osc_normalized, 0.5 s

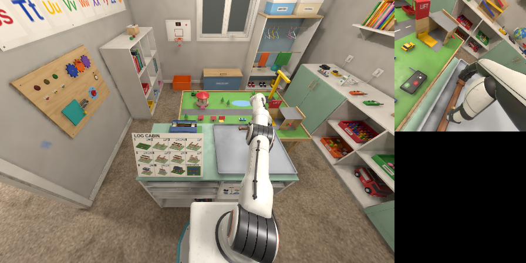R 799 -350 42, 0 15 -99, 0 -99 -15, 111, tips 21 0 177, 34 132 178, 9 133 178, -14 57 94, -30 56 84. Base. Head 0 48. Camera 22 155 842, 67 0 -74, 0 -100 0

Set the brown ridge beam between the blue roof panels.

[0.000, 0.000, 0.000, 0.000, 0.000, 0.000, -0.49, 0.000, 0.023, 0.000, 0.000, -0.037, 0.000, 0.000, -0.039, 0.000, 0.000, 0.000, 0.000, 0.000, 0.000, 0.000, 0.000, 0.000, 0.000, 0.000, 0.000]
